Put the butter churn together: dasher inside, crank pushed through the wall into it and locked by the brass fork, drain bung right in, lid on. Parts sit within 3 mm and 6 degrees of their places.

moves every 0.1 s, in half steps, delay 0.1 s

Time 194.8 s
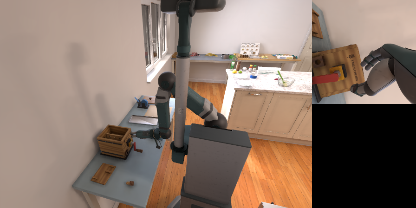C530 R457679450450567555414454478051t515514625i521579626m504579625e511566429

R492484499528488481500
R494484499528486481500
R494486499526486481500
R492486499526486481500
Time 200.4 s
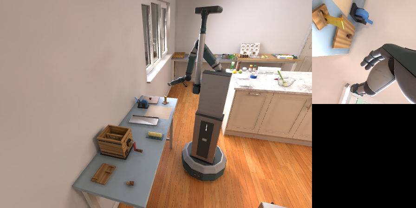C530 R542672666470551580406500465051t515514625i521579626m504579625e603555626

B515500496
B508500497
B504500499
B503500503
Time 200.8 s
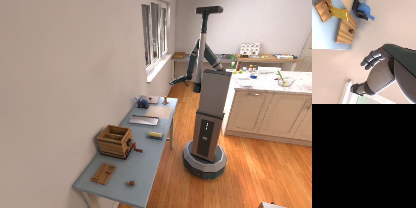C530 R545672671471551581406500466051t515514625i521579626m504579625e605555629

B507500509
B512500516
B518500522
B523500529
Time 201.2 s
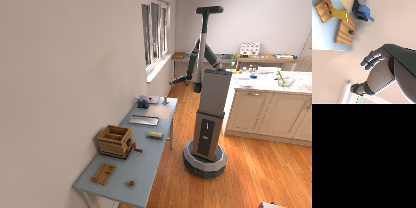C530 R544672671468551580407500462051t515514625i521579626m504579625e606555632

B527501535
R500500500 B532501542
B536501546
R500500500 B541502551
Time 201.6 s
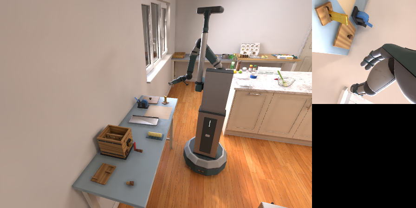C530 R542672670459551576412500452051t515514625i521579626m504579625e608555639

B544502556
B548503560
B552503565
R500500500 B556504570
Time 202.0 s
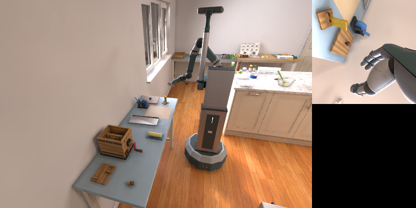C530 R538671668447551567422500438051t515514625i521579626m504579625e609555649

R500500500 B558504573
B561504575
B563505578
B566505582
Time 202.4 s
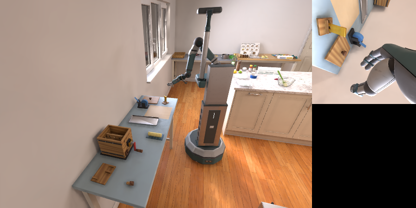C530 R535671667435551556435500424051t515514625i521579626m504579625e608555659

R500500500 B567506583
B569506584
B570506586
B571506586
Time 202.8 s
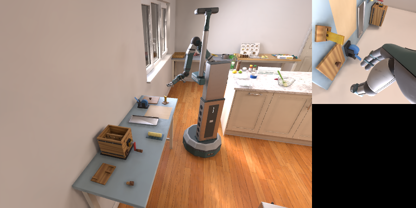C530 R532671663423551538456500410051t515514625i521579626m504579625e604555673

B572506588
B572506588
B572506588
B571506587
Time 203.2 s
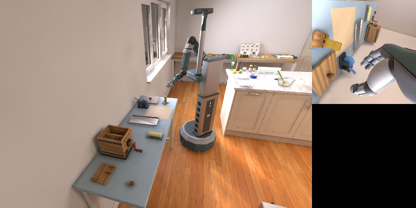C530 R529671659416551517480500402051t515514625i521579626m504579625e596555687

B571506587
B569506585
B568506583
B565506580
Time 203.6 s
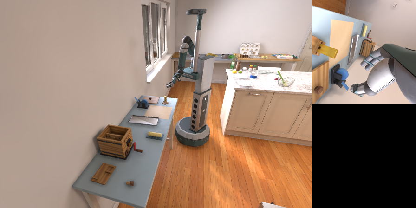C530 R527671654414551495506500400051t515514625i521579626m504579625e585555699

B563506577
B561505574
B558505569
B555505566
